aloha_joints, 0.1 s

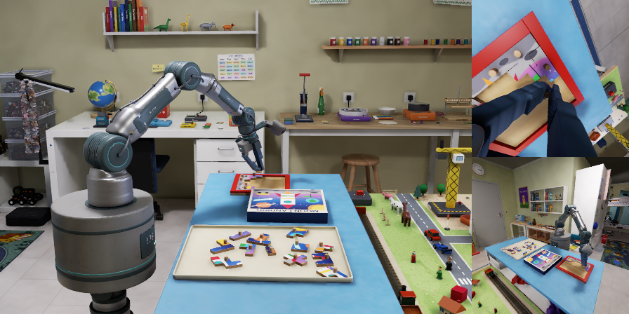R joints -56 50 77 -9 35 110, 468 603 865, 25 21 -94, 70 63 33, 10. Torso joints 137. Base. Camera 754 -1665 1475, -16 96 -24, 99 17 -1
[-0.972, 0.873, 1.335, -0.157, 0.608, 1.928, 0.11, 0.137, 0.000, 0.000, 0.000]

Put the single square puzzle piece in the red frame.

[-0.977, 0.901, 1.325, -0.161, 0.582, 1.937, 0.10, 0.137, 0.000, 0.000, 0.000]
